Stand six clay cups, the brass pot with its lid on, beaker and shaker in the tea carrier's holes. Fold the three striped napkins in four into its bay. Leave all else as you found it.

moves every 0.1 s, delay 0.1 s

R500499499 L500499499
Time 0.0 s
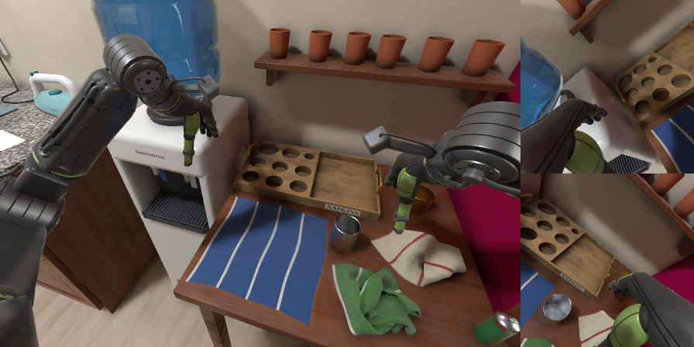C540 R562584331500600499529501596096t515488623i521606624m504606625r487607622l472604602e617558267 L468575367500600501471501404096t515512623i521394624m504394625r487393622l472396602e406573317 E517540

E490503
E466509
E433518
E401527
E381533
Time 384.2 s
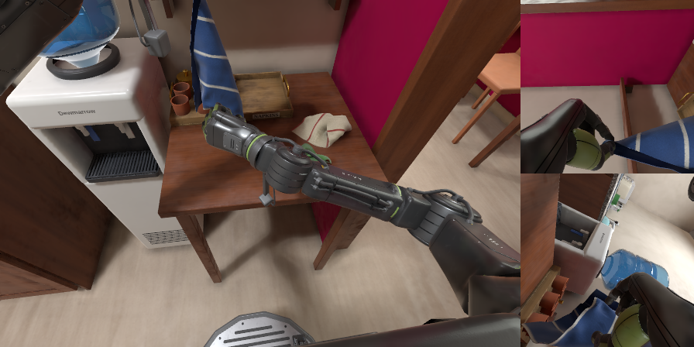C552 R479591362488518598401485491029t515516624i515577625m506544574r490540566l479539559e580600303 L474536384489553584409529470000t514457622i517447624m507455563r490457556l478458551e402548297 E492552

R492497507504499495500t500495500i500505500
R492498507505499495500
R493498507505499494500t500496500i500504500
R493498506504499495500
R494497505503499496500t501497500i500502500
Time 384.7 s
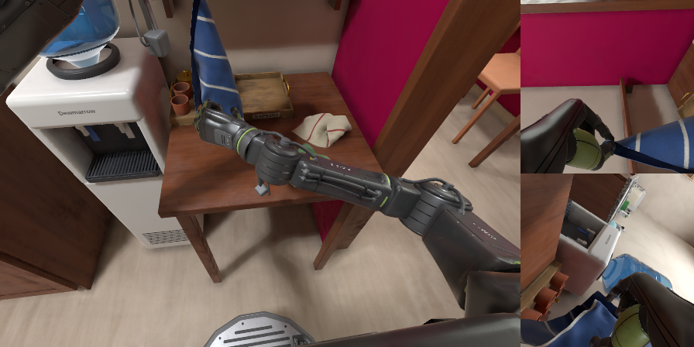C552 R475590366488511599401497488039t514510624i515584625m506544574r490540566l479539559e577596307 L474536384489553584409529470000t514457622i517447624m507455563r490457556l478458551e402548297 E492552

R496498503502499497500
R498498502i500501500
R499499500501500500500
hold
hold
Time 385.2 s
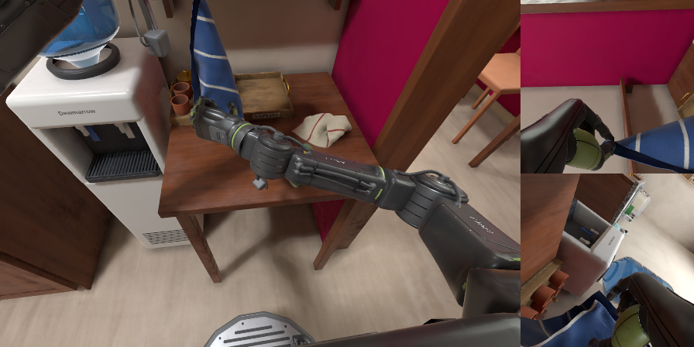C552 R473589368487509599401500487042t516508624i515585625m506544574r490540566l479539559e576596308 L474536384489553584409529470000t514457622i517447624m507455563r490457556l478458551e402548297 E492552

hold
R499499499501500500500t499501500i500499500
R497499499502501500500
R495500498503502500500t500506500i500494500m500500499r500500499
R492501498504503500500t500505500i500495500m500499500r500499500
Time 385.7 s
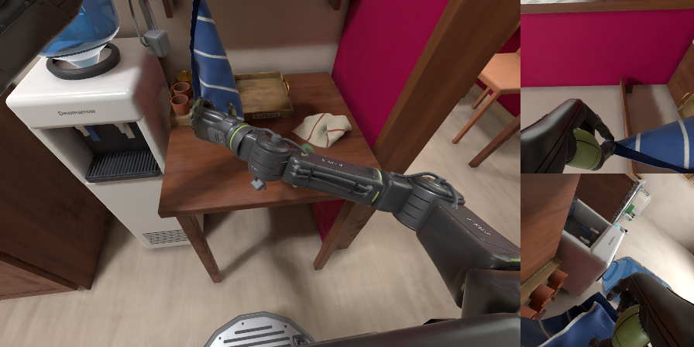C552 R472589367489506599401500489039t515510624i515583625m506544574r490540566l479539559e574597308 L474536384489553584409529470000t514457622i517447624m507455563r490457556l478458551e402548297 E492552

R490502498506505500500t500505500i500495500r500499500
R489502497507505500500t500503500i500497500r500500501
R488502497507505500500t500501500
R488502497507505500500t501506500i501493500m500501498r500501498l500500499
R489503497507505500500t500504500i500496500m500501500r500501500l500500501
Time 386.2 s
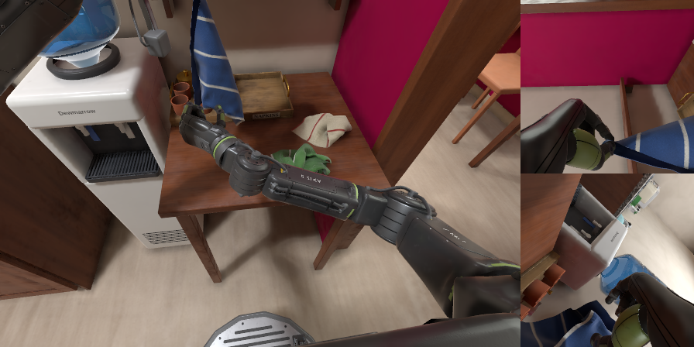C552 R466591367498495600400501498029t515516624i515577625m506543574r490540566l479539559e564605304 L474536384489553584409529470000t514457622i517447624m507455563r490457556l478458551e402548297 E492552

R489502498507505500500t500504500i500495500r500500501l500500501
R489503498507505500500t500504500m500500501r500500501
R489502497507505500500t500502500i500497500l500500499
R489502498506505500500t501508499i501492499m500500498r500500498l500500498
R489501498506505500500t500504500i500495500m500499500r500499500l501500500
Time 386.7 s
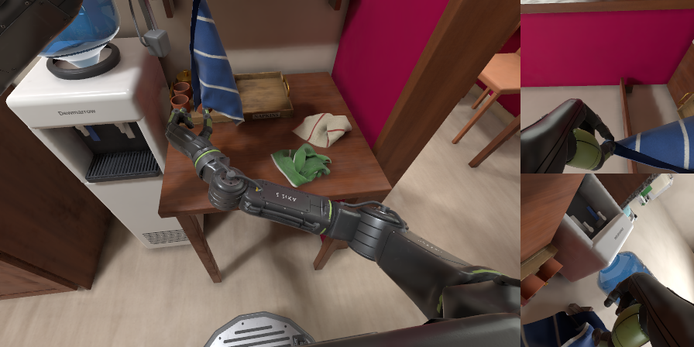C552 R460592366507482598400501508020t515522624i516570625m506544574r490540566l478539559e553610300 L474536384489553584409529470000t514457622i517447624m507455563r490457556l478458551e402548297 E492552

R491501500506504500500t499503500m500500501
R494500502504503500500t499500500m500500501r500500501l500500501
R498499506502502500500t500506499i500493499m500500499r500501498l500500499
R501497508t500501500i500498500m500501500r500501500l500500499
R502496510501500500500t500505499i500494498m500500499r500500499
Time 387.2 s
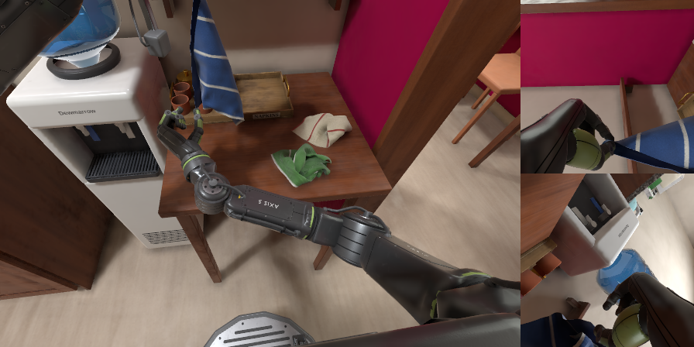C552 R457592369513476596401501513010t515528624i516563625m506543573r490540565l479539559e548611299 L474536384490553584409529470000t514457622i517447624m507455563r490457556l478458551e402548297 E492552

R503496510t500499500i499500500m500500501r500500501l500500501
R503497509t500504499i500495499m500500499r500500499l500500499
R502497507t500500501i500501501m500500501r500500501l500500501
R502497505t501506499i501495499m500500498r500500499l500500499
R502497503t500498501i500505501m500500501r500500501l500500501
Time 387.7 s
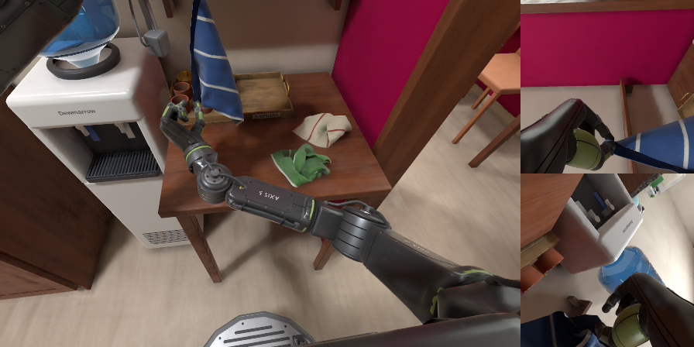C552 R458591373512476596401500513007t515531624i516561625m506543573r490540565l478539559e547609300 L474536384490553584409529470000t514457622i517447624m507455563r490457556l478458551e402548297 E492552

Ri499505501
hold
hold
hold
hold
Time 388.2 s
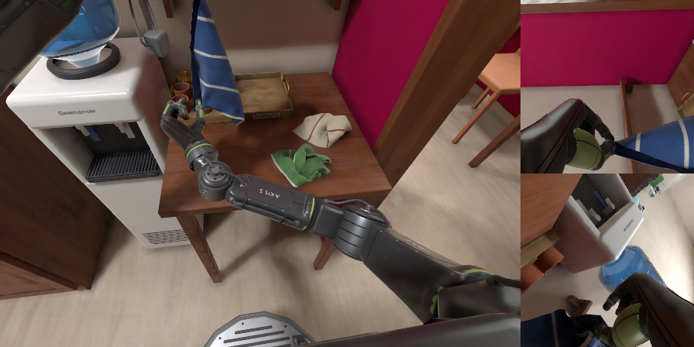C552 R458591374512476596401500513011t515528624i515565626m506544574r490540566l478539560e548609301 L474536384490553584409529470000t514457622i517447624m507455563r490457556l478458551e402548297 E492552

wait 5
Rt500503499i500497499
R502499499t500509498i501491498m500500498r500500498l501500498
R503499499t500503499i500496499m499500500r500500499l501500500
R503499499t502515496i503485495m500500498r500500498l501500499
R503499499t500496501i500503501m500500501r500500501l500500501
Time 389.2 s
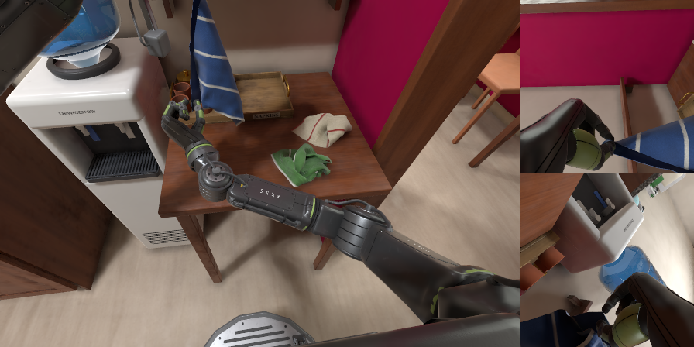C552 R459591374512476596401500513002t515534623i516559624m506543573r490540565l479539559e548609301 L474536384490553584409529470000t514457622i517447624m507455563r490457556l478458551e402548297 E492552

R503499499t501508498i501493498m500500499r500500499l500500499
Rt499495503i498506503m500500502r500500501l500500501
R501499499t501509498i501492498m500500499r500500499l500500499
Rt499496502i499505502m500500501r500500501l500500501
R501499499
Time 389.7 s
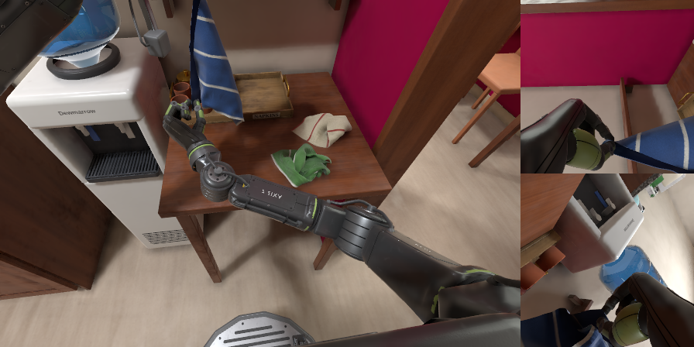C552 R459591374512476596401501513000t516539623i517554624m506543573r490540565l479539559e549609301 L474536384490553584409529470000t514457622i517447624m507455563r490457556l478458551e402548297 E492552

Rt499494502i499506502
Rt500497501i500502501
Rt500499500
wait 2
Rt500504499i500496499
Rt501511497i502489496m500500498r500500499l500500498
